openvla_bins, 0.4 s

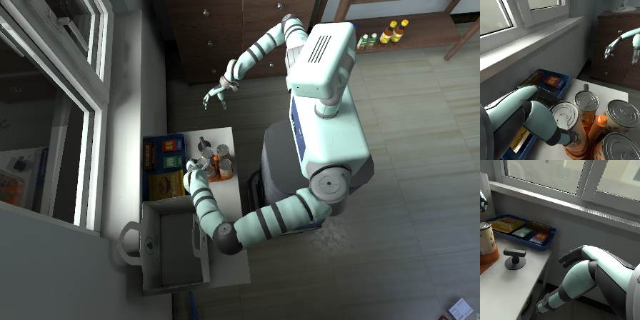R -113 -246 1358, -1 79 61, -100 -1 1, 75, tips 12 -4 105, 18 83 106, 3 83 106. L -157 21 1219, 42 -3 91, 84 38 -38, 46, tips 13 -9 105, 17 -67 105, 3 -68 105. Base. Camera 1277, 0 -37 -93

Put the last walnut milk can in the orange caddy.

128 128 128 128 128 128 239 128 128 128 128 128 128 128 128 128 145 131 135 129 94 144 99 128 128 128 128 128 128 128 128 128 128 128 128
